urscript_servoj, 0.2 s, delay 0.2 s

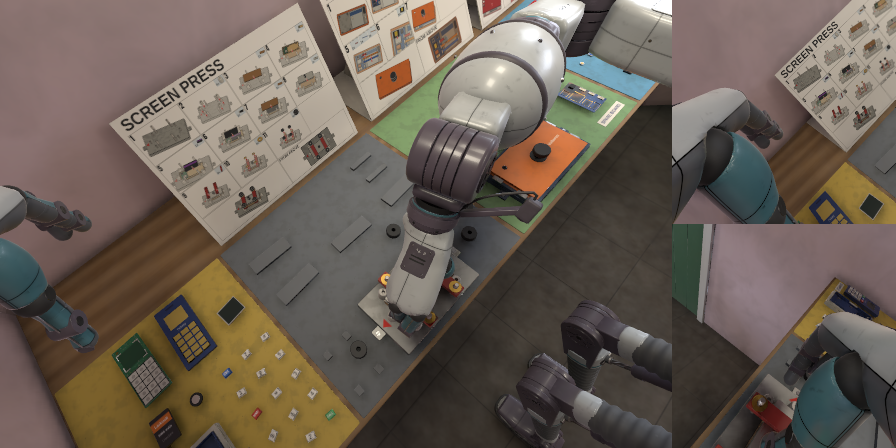R joints 122 8 -83 111 93 -65 2, 450 278 88, -7 -9 -99, -22 97 -8, 40, tips 21 16 153, 21 98 154, 9 54 93. L joints 19 107 31 89 113 -67 -10, 703 582 326, 0 0 -100, -95 30 0, 119, tips 21 14 152, 30 -130 154, 6 -130 154. Torso joints 284. Camera 395 442 648, 41 -26 -88, -68 -72 -10
servoj([2.1293, 0.1409, -1.4498, 1.9449, 1.6218, -1.1290, 0.0294]) # right
rq_move(170) # right
set_thumb([0.021, 0.016, 0.153]) # right
set_index([0.021, 0.098, 0.154]) # right
set_middle([0.009, 0.054, 0.093]) # right
servoj([0.3397, 1.8717, 0.5461, 1.5519, 1.9718, -1.1757, -0.1787]) # left
rq_move(0) # left
set_thumb([0.021, 0.014, 0.152]) # left
set_index([0.030, -0.130, 0.154]) # left
set_middle([0.006, -0.130, 0.154]) # left
set_torso([0.284])

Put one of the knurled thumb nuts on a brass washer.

servoj([2.0941, 0.0546, -1.4422, 1.8254, 1.6431, -1.1295, -0.1410]) # right
rq_move(201) # right
set_thumb([0.021, 0.024, 0.153]) # right
set_index([0.022, 0.087, 0.154]) # right
set_thumb([0.021, 0.013, 0.152]) # left
